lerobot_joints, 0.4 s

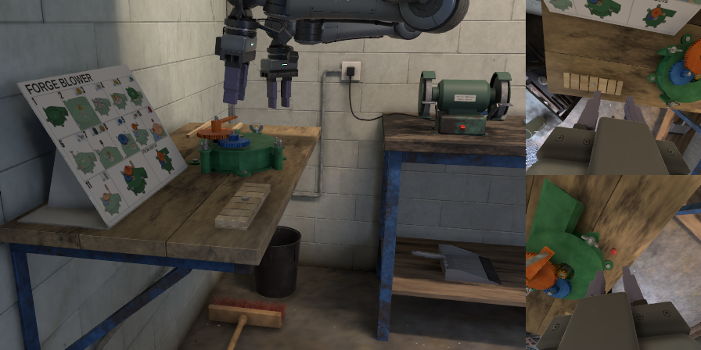R joints -17 13 -33 115 32 -93 42, 278 -138 997, 0 1 -100, -62 -78 -1, 33. L joints -33 11 -10 134 21 -93 -2, 261 243 1070, 13 1 -99, 9 -100 0, 44. Torso joints 701. Base. Camera -130 1231 1217, 30 -91 -29, -95 -32 0
{"right_j1.pos": -17.0, "right_j2.pos": 13.2, "right_j3.pos": -32.9, "right_j4.pos": 114.5, "right_j5.pos": 32.1, "right_j6.pos": -93.4, "right_j7.pos": 41.7, "right_grip.pos": 35, "left_j1.pos": -33.1, "left_j2.pos": 10.8, "left_j3.pos": -10.2, "left_j4.pos": 134.0, "left_j5.pos": 21.5, "left_j6.pos": -92.9, "left_j7.pos": -1.7, "left_grip.pos": 47, "t1.pos": 701.0, "forward.pos": 0.0, "left.pos": 0.0, "turn_left.pos": 0.0}

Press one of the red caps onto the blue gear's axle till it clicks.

{"right_j1.pos": -19.5, "right_j2.pos": 5.4, "right_j3.pos": -26.3, "right_j4.pos": 103.4, "right_j5.pos": 29.4, "right_j6.pos": -82.2, "right_j7.pos": 36.0, "right_grip.pos": 35, "left_j1.pos": -33.1, "left_j2.pos": 10.8, "left_j3.pos": -10.2, "left_j4.pos": 134.0, "left_j5.pos": 21.5, "left_j6.pos": -92.8, "left_j7.pos": -1.6, "left_grip.pos": 47, "t1.pos": 701.1, "forward.pos": 0.0, "left.pos": 0.0, "turn_left.pos": 0.0}
